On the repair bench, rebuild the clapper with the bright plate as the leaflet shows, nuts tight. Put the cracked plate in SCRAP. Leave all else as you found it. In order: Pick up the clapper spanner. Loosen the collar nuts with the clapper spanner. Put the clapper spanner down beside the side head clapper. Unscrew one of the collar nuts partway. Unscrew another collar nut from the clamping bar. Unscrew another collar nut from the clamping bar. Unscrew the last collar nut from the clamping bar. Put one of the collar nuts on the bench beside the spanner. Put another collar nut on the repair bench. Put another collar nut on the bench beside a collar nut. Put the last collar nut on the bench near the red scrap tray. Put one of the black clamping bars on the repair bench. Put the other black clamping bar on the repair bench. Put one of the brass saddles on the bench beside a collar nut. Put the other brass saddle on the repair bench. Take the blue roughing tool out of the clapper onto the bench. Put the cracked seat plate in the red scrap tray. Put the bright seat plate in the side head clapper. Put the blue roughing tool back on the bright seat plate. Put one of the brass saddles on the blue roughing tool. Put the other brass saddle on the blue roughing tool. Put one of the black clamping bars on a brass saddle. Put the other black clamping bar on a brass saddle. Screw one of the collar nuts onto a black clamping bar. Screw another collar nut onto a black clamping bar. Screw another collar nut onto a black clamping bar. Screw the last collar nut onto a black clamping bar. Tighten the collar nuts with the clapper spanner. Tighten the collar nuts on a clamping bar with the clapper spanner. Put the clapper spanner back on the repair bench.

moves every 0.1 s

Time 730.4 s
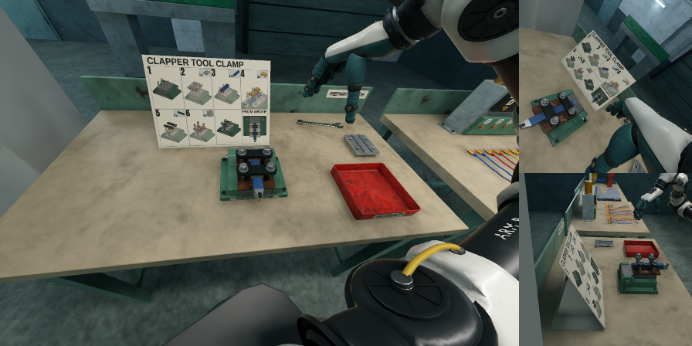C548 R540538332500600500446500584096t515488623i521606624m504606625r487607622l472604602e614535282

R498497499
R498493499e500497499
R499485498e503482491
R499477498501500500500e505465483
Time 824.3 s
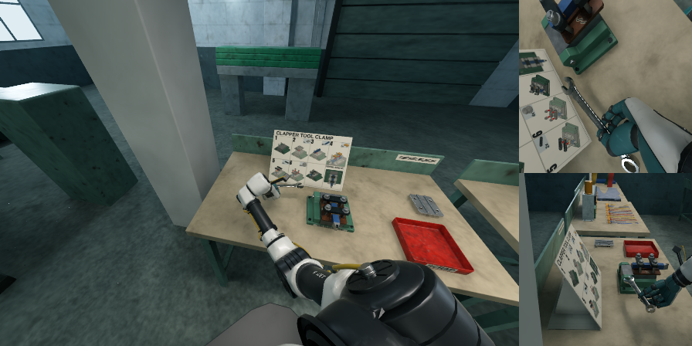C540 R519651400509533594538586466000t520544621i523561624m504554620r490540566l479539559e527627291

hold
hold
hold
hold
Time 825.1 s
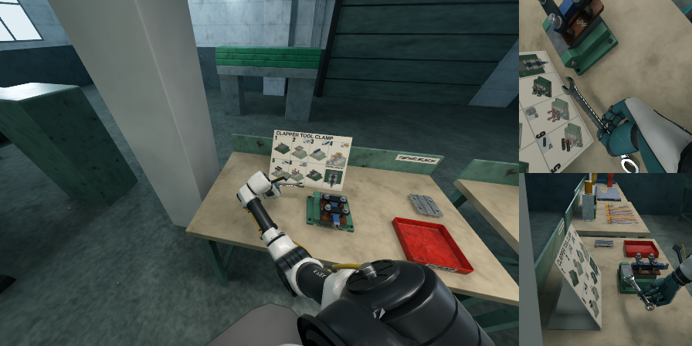C540 R520648401512532594536587466000t520544621i523561624m504554620r490540566l479539559e527626293

R515463510503516502500
R518461513504519502500
R519467513504520503500
R520474512505521503500
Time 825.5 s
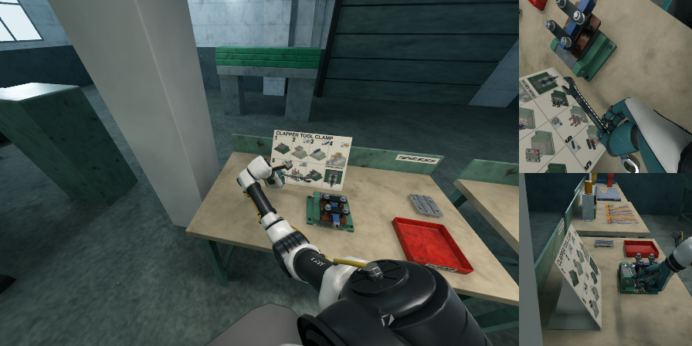C540 R527635406532529590524589462000t520544621i523561624m504554620r490540566l479539559e525620302

R521480511506521503500
R521488509506521502500
R520494507506520502500
R520500505506520502500
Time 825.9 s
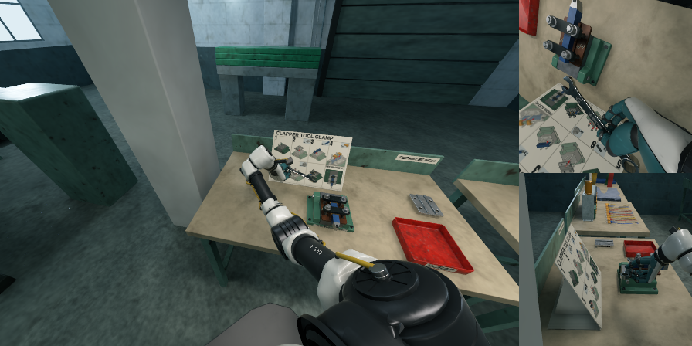C540 R537631410556524579510593464000t521544621i523561624m504554620r490540566l479539559e524612310

R520502504506519502500
R520503503506519502500
R521502502507520502500
R520500501507520502500
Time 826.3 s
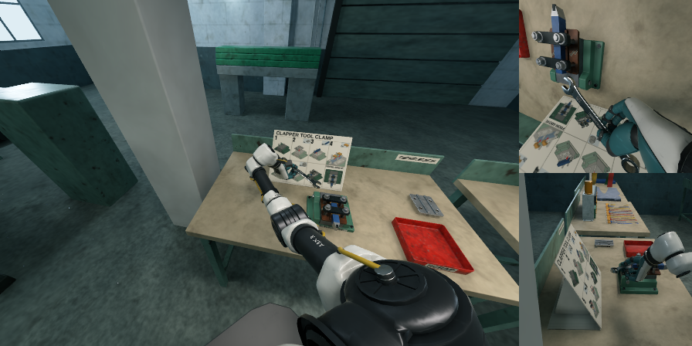C540 R544632411572521566500595470000t521544621i523561624m504554620r490540566l479539559e523606315

R519499499507519502500
R516500497506515501500
R513503495504510500500
R508505495502505500500
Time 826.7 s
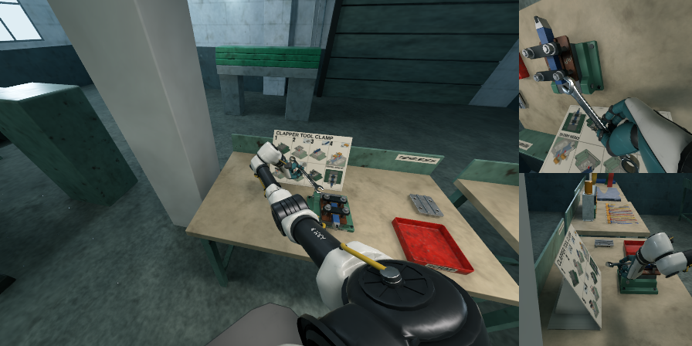C540 R552633411585517549492598480000t521544621i523561624m504554620r490540566l479539559e524601319

R504506495
hold
R500500497
hold
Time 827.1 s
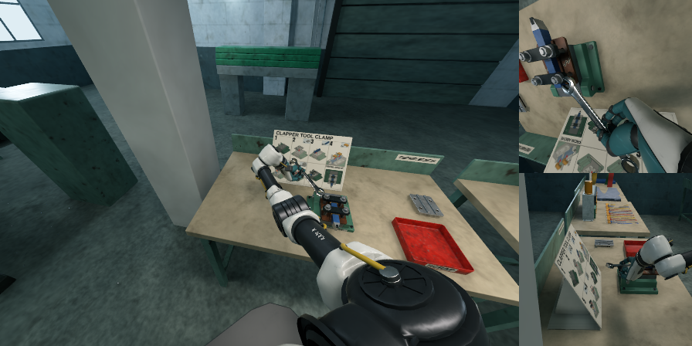C540 R554636410587517547491598481000t521544621i523561624m504554620r490540566l479539559e524602319

hold
hold
R502497498496499501500
R504498497492498502500
R507498494490498503500
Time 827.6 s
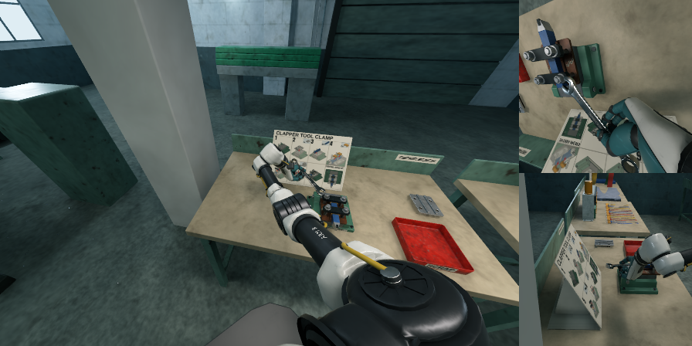C540 R555636410585522547490596475000t521544621i523561624m504554620r490540566l479539559e525601319

R508500492491498503500
R510500490494499502500
R510501489
R508500491
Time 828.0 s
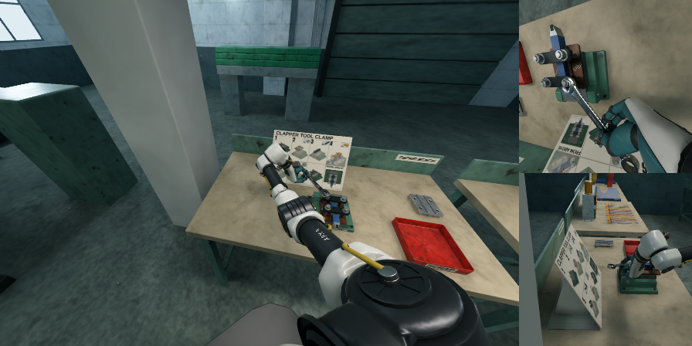C540 R558637407584527547488594468000t521544621i523561624m504554620r490540566l479539559e528602319

R505499493
R502498496
hold
hold
hold
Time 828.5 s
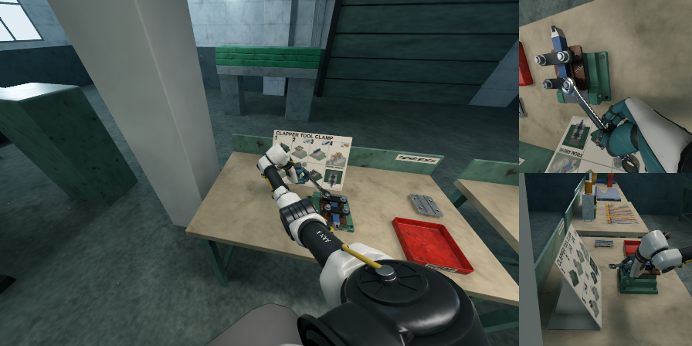C540 R559638406584527547488594468000t521544621i523561624m504554620r490540566l479539559e530604318

R497497496500497500500
R494497493500493500500
R490498488500488500500
R487498484500484499500
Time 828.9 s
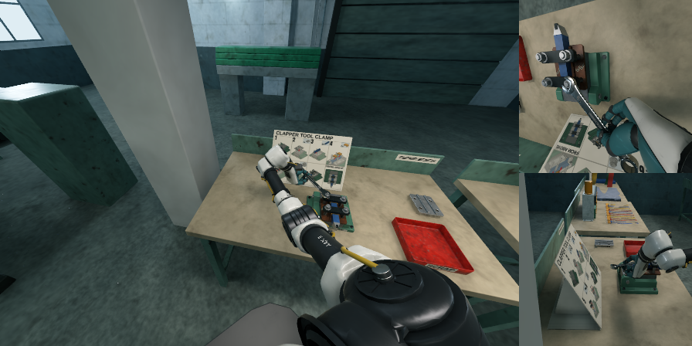C540 R558637404580527554491594467000t521544621i523561624m504554621r490540566l479539559e532609313

R484498480500481500500
R483498476500480500500
R484498475500480500500
R486498475499481499500
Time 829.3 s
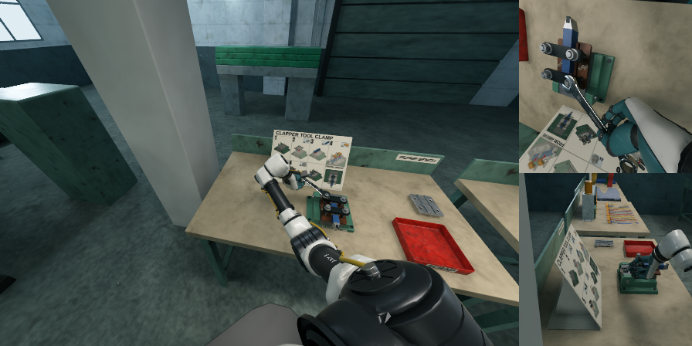C540 R551637398563526573499594466000t521544621i523561624m504554621r490540566l479539559e539621301

R489498476499481500500
R492499477499481500500
R494499478500481500500
R495498480500483499500
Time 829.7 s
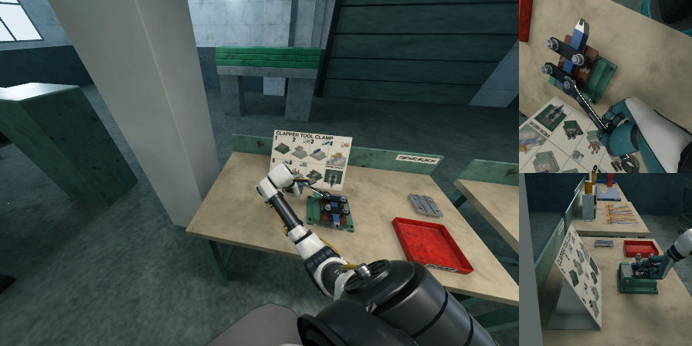C540 R547637391542527587508594467000t521544621i523561624m504554621r490540566l479539559e548627291

R494497487500489499500
R491496493500495500500
R486495498500498500500
R482493500
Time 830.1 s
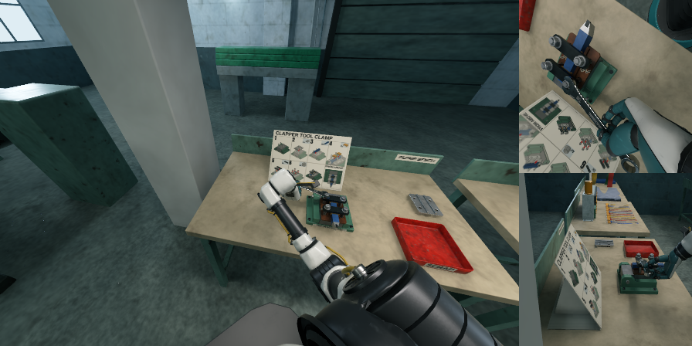C540 R544637388533527591512594468000t521545621i523562624m504554621r490540566l479539559e549629287

R483488501500501500500
R490483502500503500500
R503483506501508500500
R515488511501513501500
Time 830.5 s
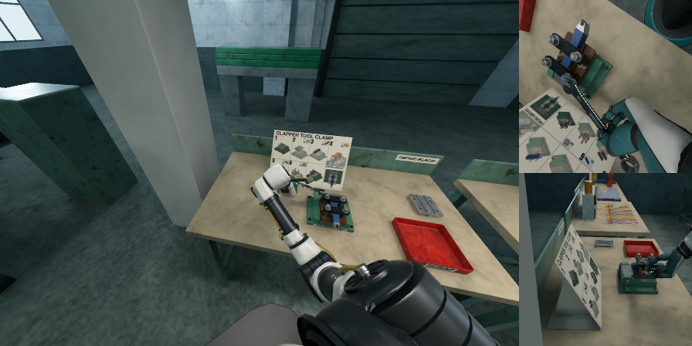C540 R540632389537527589510594468000t521545621i523562624m504554621r490540566l479539559e544628291

R524491516501517501500
R528494518500519501500
R529495519500520502500
R529495519501520502500
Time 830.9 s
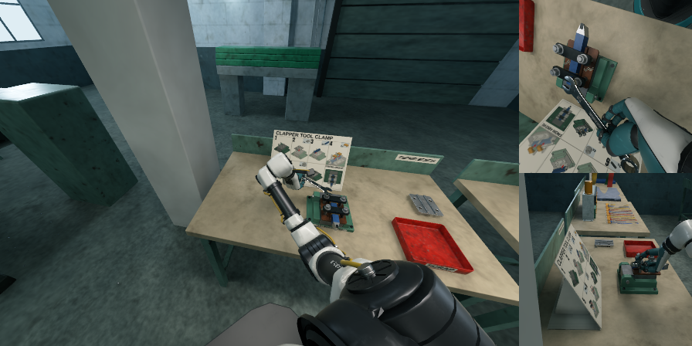C540 R551630396557527577500594467000t521545621i523562624m504554621r490540566l479539559e544621300

R529494518501519502500
R529495518501519501500
R530494518501519501500
R529496517501519501500
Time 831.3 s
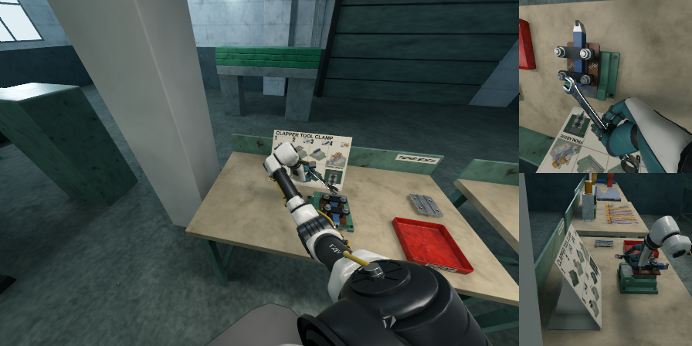C540 R564629403575528560490595470000t521545621i523562624m504554621r490540566l479539559e542612311

R524500512501515502500
R516506506500509501500
R509508500500504501500
R505506497
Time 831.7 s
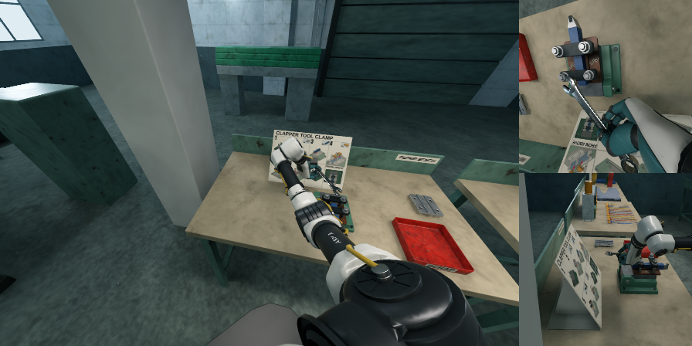C540 R572631406583529548483595472000t521545621i523562624m504554621r490540566l479539559e541606317

hold
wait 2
R499498498
hold
hold
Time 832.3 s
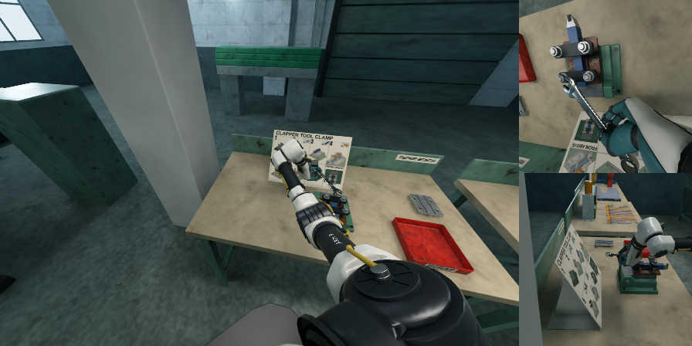C540 R572633406583529548483595472000t521545621i523562624m504554621r490540566l479539559e542606316

hold
R501499497501501497500
R502501496502501495500
R504503494502501494500
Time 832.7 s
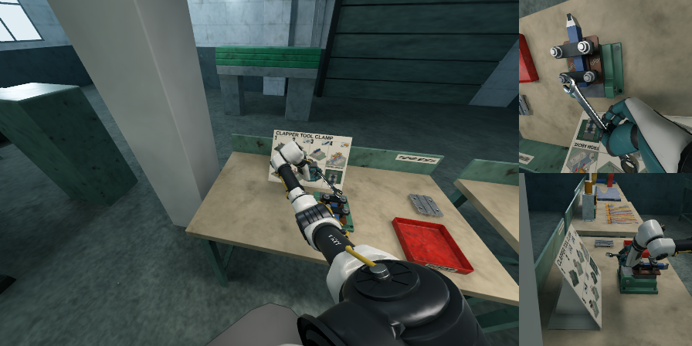C540 R573633405584525548487596474000t521545621i523562624m504554621r490540566l479539559e541607316

R506503492502500495500
R508503490502500497500
R509502490
R508501490
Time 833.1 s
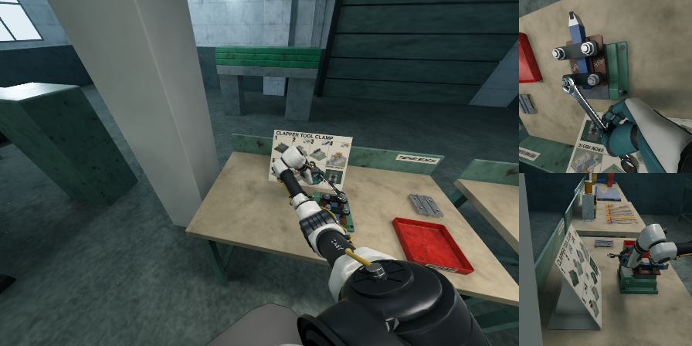C540 R576635403585521548490597476000t521544621i523561624m504554621r490540566l479539559e545611312

R507500492
hold
hold
R500498497
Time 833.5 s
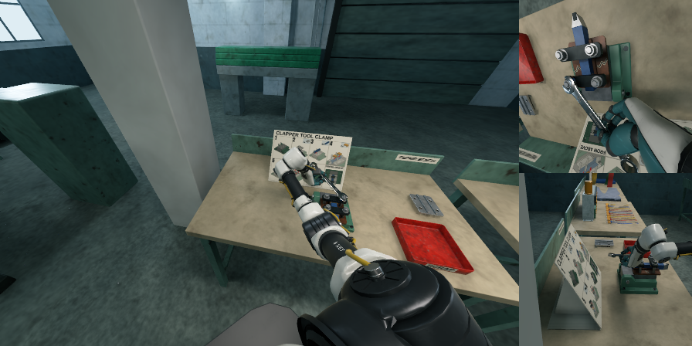C540 R577635402585521548490597476000t521545621i523561624m504554621r490540566l479539559e546612311

hold
hold
R498498496500497499500
R495498493500494499500
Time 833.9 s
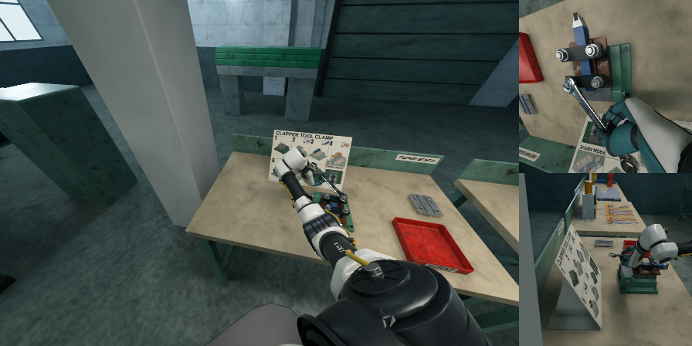C540 R577636401584520550491597476000t521544621i523561624m504554621r490540566l479539559e547612310

R490497488500488500500
R487497484500484500500
R484498480499481500500
R483498477499480500500
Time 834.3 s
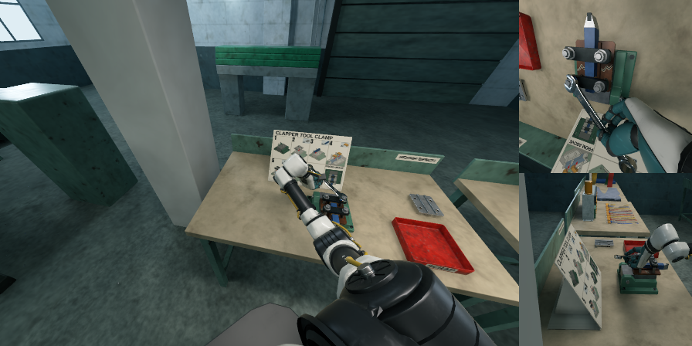C540 R572635397571521567496597474000t521544621i523561624m504554621r490540566l479539559e554618301

R484498476500480500500
R486499476500480500500
R489499477500480500500
R492499477499481500500
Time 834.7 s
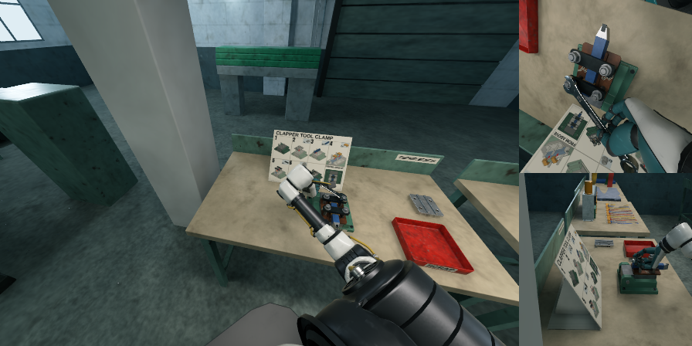C540 R567635390551521584503597474000t521544621i523561624m504554621r490540566l479539559e567621291

R494498479500482499500
R495498481500483499500
R493497487500488500500
R490496493499494500500
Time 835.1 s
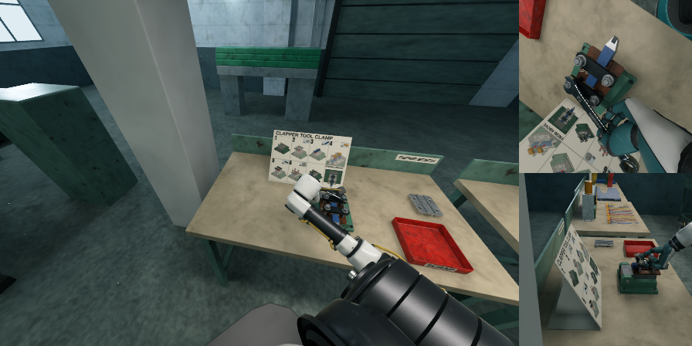C540 R563635384534521592508597475000t521545621i523562624m504554621r490540566l479539559e581617283

R486494498
R481491500
R482486501
R486483501501502500500
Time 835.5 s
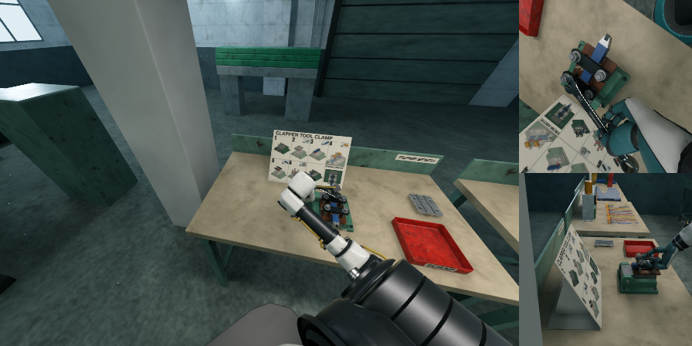C540 R558632384533521592508596475000t521545621i523562624m504554621r490540566l479539559e575621284

R495485503501507500500
R501489505500513500500
R505494507500517499500
R506496508500520499500
